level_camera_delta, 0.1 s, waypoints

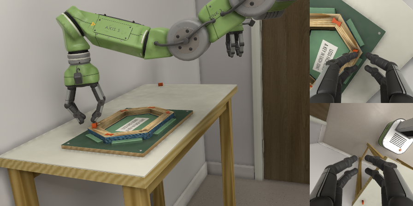R 330 215 1541, 0 100 0, 5 0 -100, 17, tips 18 -17 147, 18 16 147, -18 16 146, -18 -17 147. L -213 267 937, 0 100 0, -100 0 -7, 17, tips 19 16 147, 18 -16 147, -18 -16 146, -18 16 147. Base. Camera 326, -2 25 97, 100 9 0

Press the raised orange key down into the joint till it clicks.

R500500501500500500500t500500500i500500500m500501501r500500500 L500507501500499500499t500500499i500500500m500500500r500500500 B500501500
